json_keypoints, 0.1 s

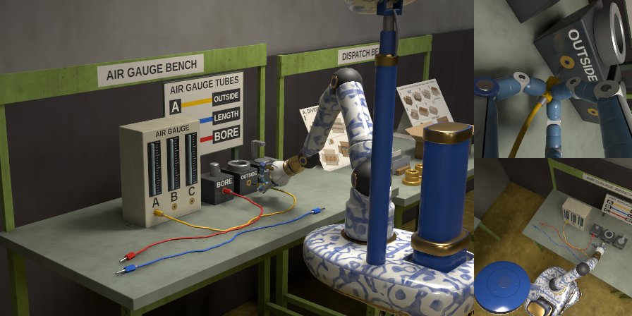R 632 -182 914, 84 0 -54, 28 -86 43, 11, tips 0 -18 132, 5 3 132, -14 9 133. Base. Camera -986 1685 1671, 66 -71 -26, -73 -68 0
{"arm": {"points": [531.5, -181.9, 978.7, 628.0, -168.3, 907.0, 636.6, -194.7, 920.1], "thumb": [0.0, -17.7, 132.4], "index": [5.0, 3.1, 131.8], "middle": [-13.9, 9.0, 133.2]}, "base": [0.0, 0.0, 0.000]}

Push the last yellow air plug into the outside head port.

{"arm": {"points": [533.8, -176.0, 974.2, 634.7, -171.4, 908.7, 639.2, -188.8, 917.5], "thumb": [0.0, -12.6, 129.4], "index": [3.4, 2.6, 131.2], "middle": [-6.9, 1.9, 126.3]}, "base": [0.2, 0.0, 0.000]}
